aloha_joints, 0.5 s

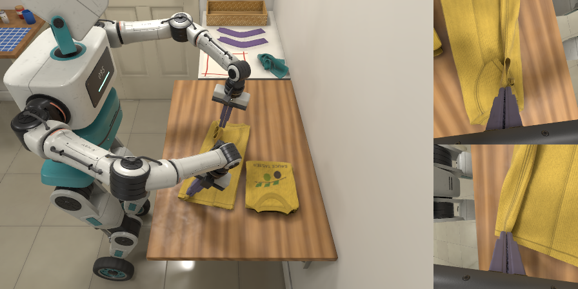R joints 90 28 -112 72 -60 89 -43, 427 -177 43, -49 8 -87, 86 -14 -50, 1. L joints 93 16 -103 63 106 -90 -53, 520 115 98, -20 3 -98, -97 15 21, 1. Torso joints 358. Base. Camera 563 -787 956, -5 68 -74, 100 7 0
[1.632, 0.277, -1.798, 1.102, 1.846, -1.577, -0.925, 0.01, 1.564, 0.492, -1.951, 1.250, -1.054, 1.553, -0.756, 0.01, 0.358, 0.000, 0.000, 0.000]

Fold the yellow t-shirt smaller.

[1.559, 0.161, -1.797, 0.844, 1.828, -1.587, -1.060, 0.00, 1.530, 0.446, -1.947, 1.135, -1.036, 1.597, -0.815, 0.00, 0.358, 0.000, 0.000, 0.000]
